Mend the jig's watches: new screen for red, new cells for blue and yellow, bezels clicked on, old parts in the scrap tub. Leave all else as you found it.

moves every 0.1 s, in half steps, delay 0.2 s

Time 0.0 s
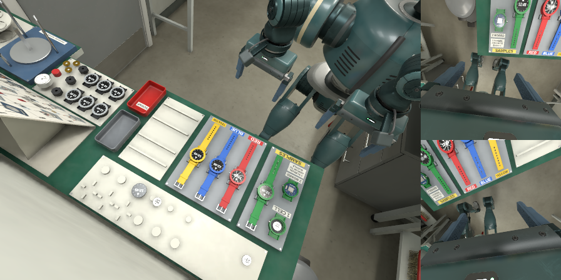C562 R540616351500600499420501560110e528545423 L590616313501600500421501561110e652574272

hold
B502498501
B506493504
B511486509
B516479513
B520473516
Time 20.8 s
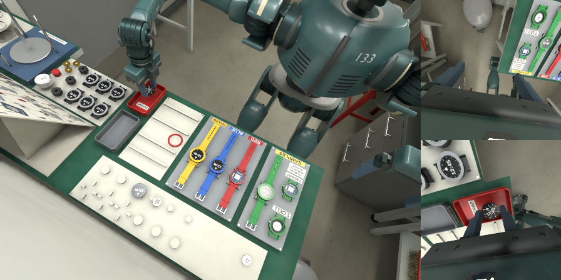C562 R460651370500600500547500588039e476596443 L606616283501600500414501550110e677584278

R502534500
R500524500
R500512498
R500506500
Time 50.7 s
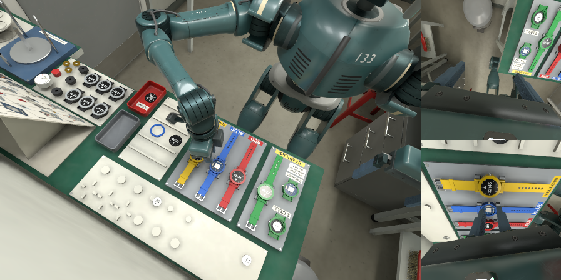C562 R514647310524597491524503597024e468602383 L606616283501600500414501550110e677585278

R513522489499524492500
R504518496501512494500
R500510500500504498500
hold
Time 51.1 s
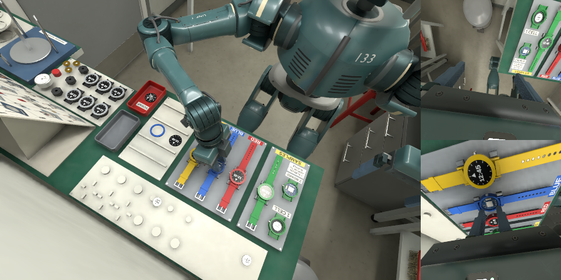C562 R520651306530594484546500589024e469606381 L606616283501600500414501550110e677585278

R500502500
R500502500
Re500492498
hold
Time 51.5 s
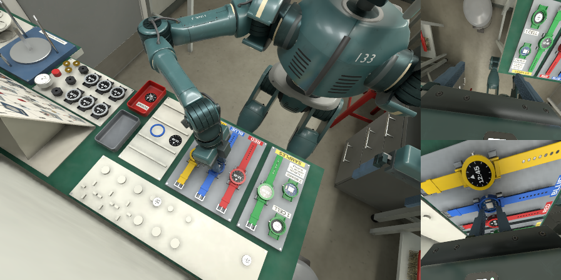C562 R520652306530594484547500588024e469606382 L606616283501600500414501550110e677585278

hold
R500502500500500500492
R500506500
R500508500
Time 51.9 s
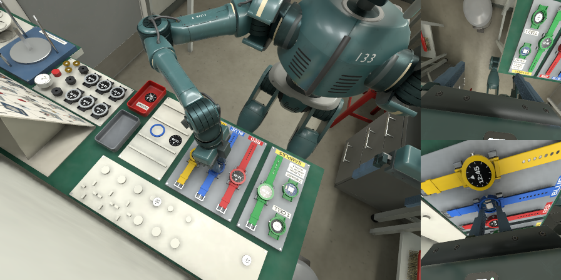C562 R520652306530594484547500588024e469605382 L606616283501600500414501550110e677584278

R500508500
R502510500
R502510500
hold
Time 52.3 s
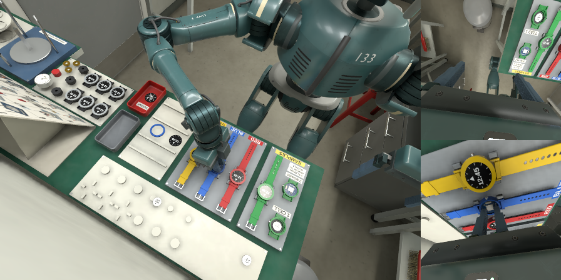C562 R520654306530594484547500588016e469606382 L606616283501600500414501550110e677584278

R500504500500500500495
hold
hold
R500504502500500500497
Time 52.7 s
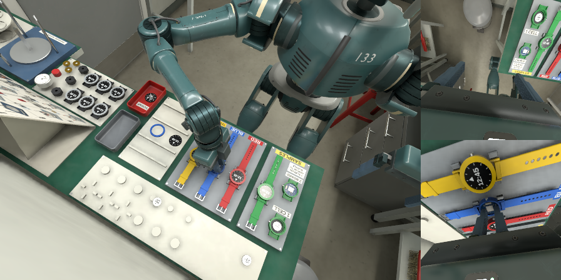C562 R520655306530594484547500588013e469607382 L606616283501600500414501550110e677584278

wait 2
R500500502
R500490502
R500476502
R493464511
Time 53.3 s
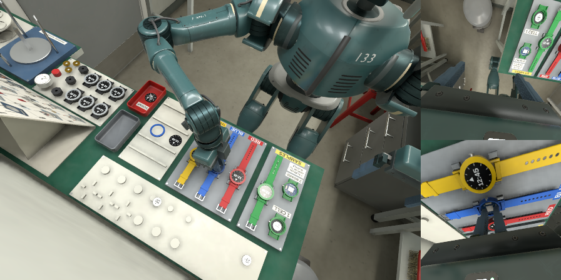C562 R520654306530594484547500588013e469607382 L606616283501600500414501550110e677584278

R482464524
R468472545
R456484562
R449492574500500498500
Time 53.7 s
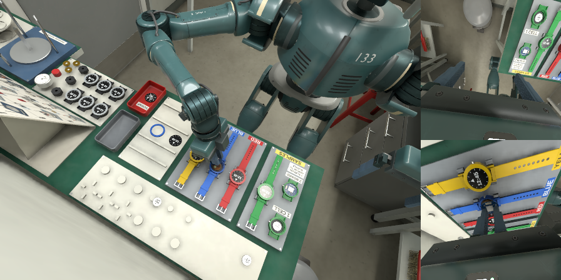C562 R517647310530594484547501588013e468604385 L606616283501600500414501550110e677584278

R447498580
R444502583
R445506581
R452516570
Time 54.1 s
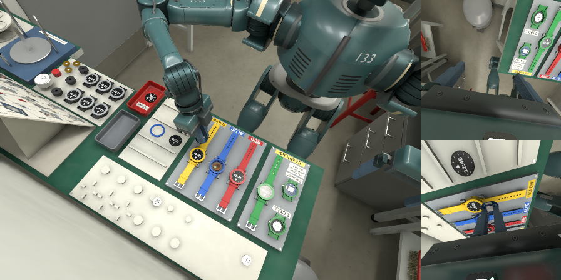C562 R506646327530594483547501588013e465602404 L606616283501600500414501550110e677584278

R461524557
R475534536
R488538517
R495534508
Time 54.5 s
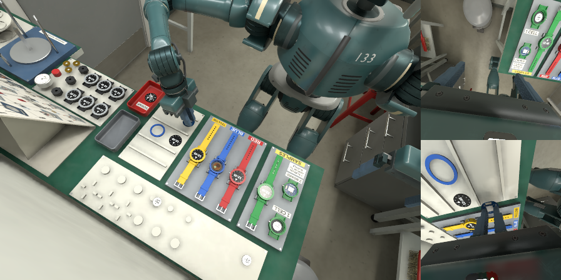C562 R496650341530594483547501588013e468601424 L606616283501600500414501550110e677584278

R498528502
R498520500
R500512500
hold
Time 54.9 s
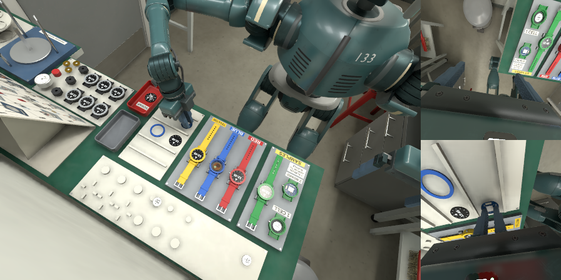C562 R495657343530594484547500588013e469601426 L606616283501600500414501550110e677584278

R500502500502500500507
hold
hold
hold
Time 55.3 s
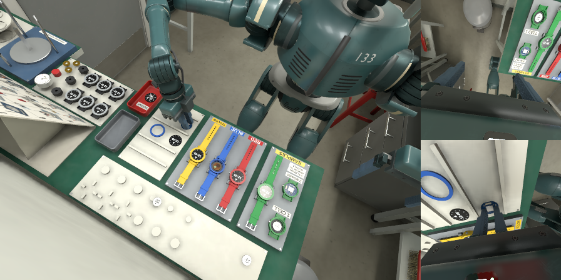C562 R495658343530594484547500588019e469602426 L606616283501600500414501550110e677584278

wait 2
R500482500
R502464498500498502534
R505458490499492510500
R510464479498484520500
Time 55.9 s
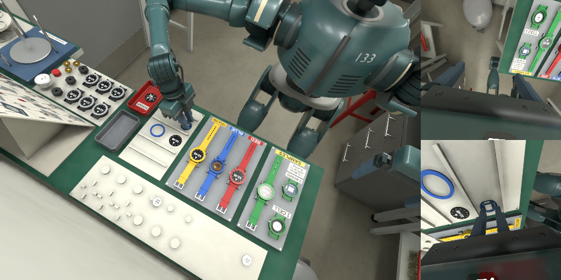C562 R495655343530594484547500588020e469601426 L606616283501600500414501550110e677584278

R519472464499476532500e483496438
R526480452498468540500
R529486444498466544500
R531492443498464546500
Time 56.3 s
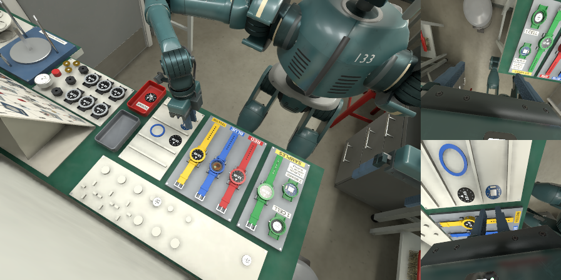C562 R498648337514598487532508594020e467601418 L606616283501600500414501550110e677585278

R533494441498464546500
R535494441498464546500
R535496443500464546500
R535498445498464546500
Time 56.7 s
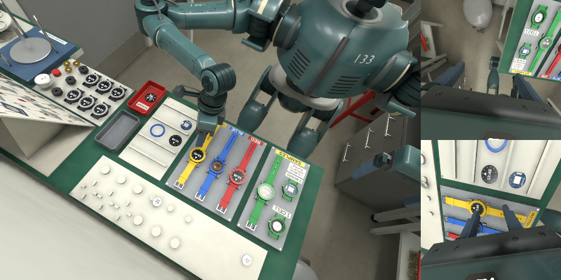C562 R505646324483597485501516599054e466600393 L606616283501600500414501550110e677585278

R535502445498464544500e539464405
R533504449498466544500e548438410
R526508460498468542500e547448426
R521514470499470538500e544464440
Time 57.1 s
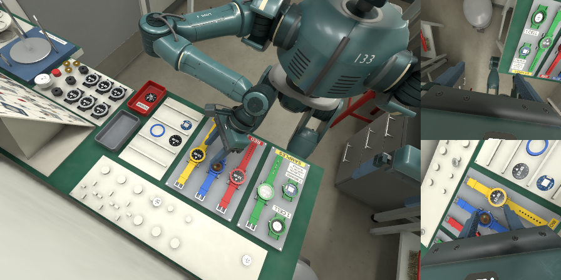C562 R513646312456586475468511594054e473595369 L606616283501600500414501550110e677585278

R512518481498478528500e536478457
R507516491498484520500
R504512498
R502510500500498502500
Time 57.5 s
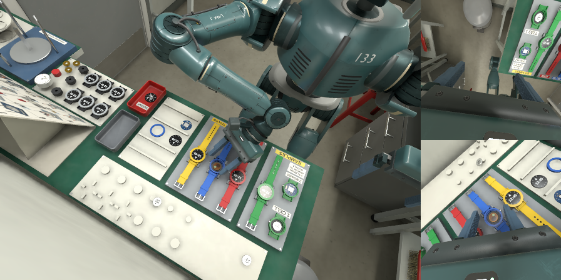C562 R516650306441572464449501586054e483586355 L606616283501600500414501550110e677585278

hold
hold
hold
R500512502
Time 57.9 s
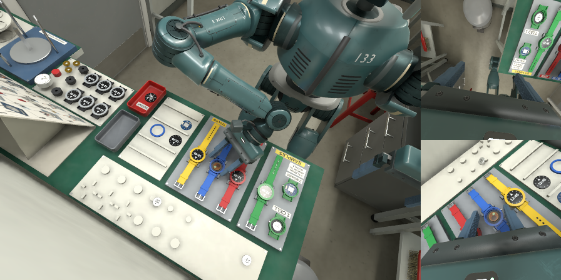C562 R517651306440570462447500585054e484587354 L606616283501600500414501550110e677585278

R500522502
R500520502
R500512500
hold
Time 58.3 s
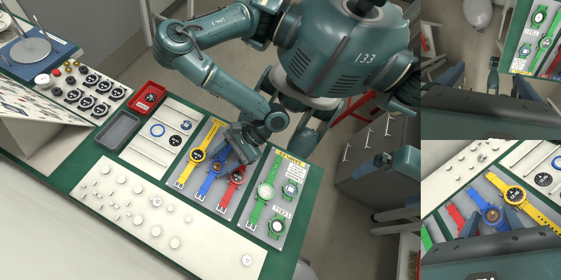C562 R517654306440571463447500585054e484589353 L606616283501600500414501550110e677585278

hold
R500500502500500500480
hold
R500500500
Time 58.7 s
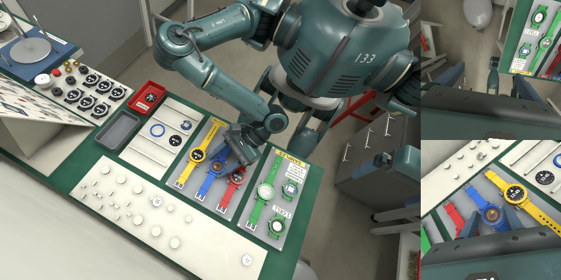C562 R517655306440571462447500585054e485589353 L606616283501600500414501550110e677585278

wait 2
R500496498
R502490498
R502486498
R502478498
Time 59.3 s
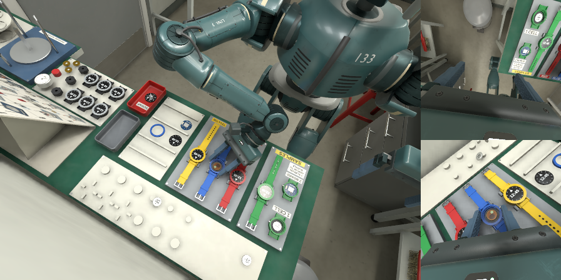C562 R517655307440571463447500585045e485589353 L606616283501600500414501550110e677585278

R502472498
R502474500
R498484502
R498484502e500480504
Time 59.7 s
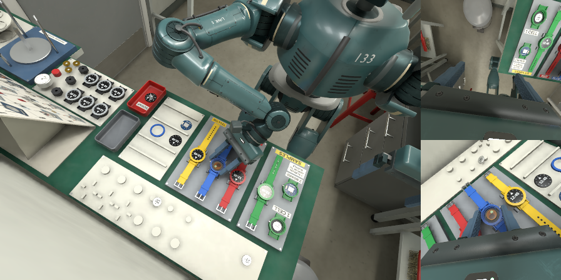C562 R517652306440570462447501585045e484587354 L606616283501600500414501550110e677585278

R500488502e502480502
Re502490500
hold
hold
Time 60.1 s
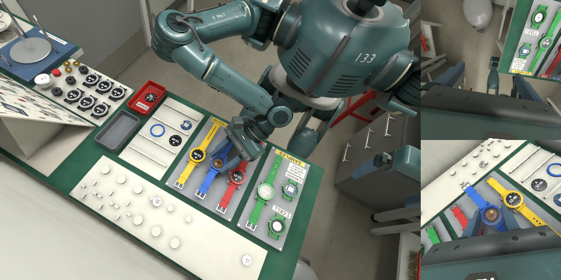C562 R517648307440571462447500585045e484584354 L606616283501600500414501550110e677585278

R498484502497504494500
R492468505491508487500
R473460516488512481500
R451460528484516476500
